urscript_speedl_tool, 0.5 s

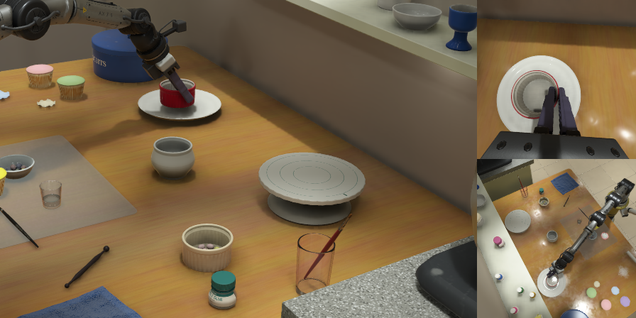R -93 684 1732, 46 82 34, 53 5 -85, 7. Camera 1489, 2 44 90, 100 -4 0

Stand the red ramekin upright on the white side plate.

speedl(in_tool([-0.015, 0.002, 0.023, 0.00, 0.00, 0.00]), a=5)
rq_move(255)
